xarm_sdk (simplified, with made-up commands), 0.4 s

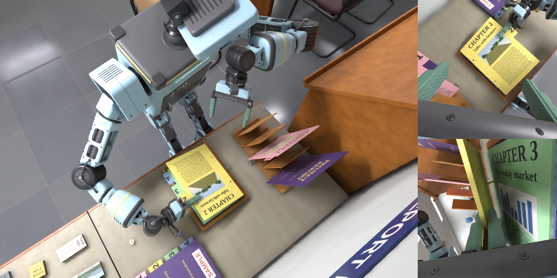R 445 -275 89, 14 95 -26, -3 -26 -97, 5. L 375 -43 379, 30 -51 -81, -91 -41 -8, 110. Base. Camera 672 -401 1195, -32 28 -90, 69 72 -2
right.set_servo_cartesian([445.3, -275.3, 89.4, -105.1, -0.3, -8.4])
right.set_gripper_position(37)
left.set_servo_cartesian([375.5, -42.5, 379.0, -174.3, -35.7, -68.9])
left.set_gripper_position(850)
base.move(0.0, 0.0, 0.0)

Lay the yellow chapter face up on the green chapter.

right.set_servo_cartesian([443.9, -274.7, 79.2, -105.1, 0.1, -8.4])
right.set_gripper_position(2)
left.set_servo_cartesian([375.5, -42.5, 378.9, -174.3, -35.7, -68.9])
base.move(0.0, -0.1, 0.0)
